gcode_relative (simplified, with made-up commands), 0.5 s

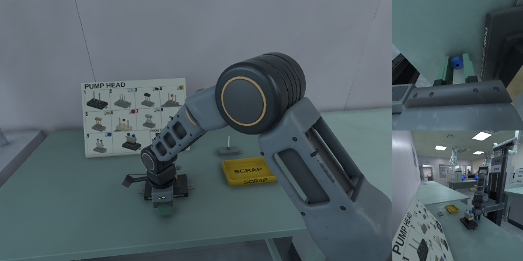R 389 332 20, 1 0 -100, 100 5 1, 24. Base. Camera -86 253 544, 87 -3 -49, -5 -100 -2

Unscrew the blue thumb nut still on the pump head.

G91 G1 X0.0 Y-0.4 Z9.2 A0.0 B0.0 C0.0 S38.8
